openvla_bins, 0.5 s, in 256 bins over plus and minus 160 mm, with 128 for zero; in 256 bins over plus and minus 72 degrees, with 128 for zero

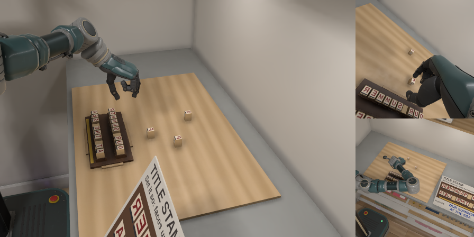R -154 -71 957, -2 82 58, 96 -14 24, 20, tips 15 22 124, 15 72 125, 6 43 74, -10 41 66, -21 39 60. Base. Camera 643, 1 -82 -58

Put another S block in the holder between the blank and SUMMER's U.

done
